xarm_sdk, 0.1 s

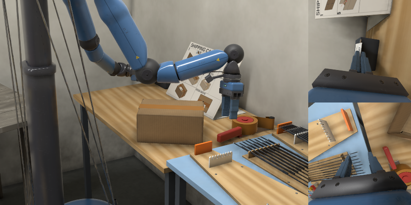R 474 -463 171, -12 -15 -98, 9 98 -17, 50. L 585 420 78, 94 -30 -17, -16 5 -99, 6. Base. Camera -493 -1852 821, 40 85 -34, 90 -43 0
right.set_servo_cartesian([474.3, -462.6, 170.5, -170.4, -6.2, 173.5])
right.set_gripper_position(454)
left.set_servo_cartesian([584.5, 420.3, 77.5, -99.7, 0.0, -107.6])
left.set_gripper_position(55)
base.move(0.0, 0.0, 0.0)

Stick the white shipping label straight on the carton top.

left.set_servo_cartesian([584.9, 420.0, 77.0, -99.8, -0.1, -107.6])
left.set_gripper_position(0)
base.move(0.1, -0.2, 0.0)
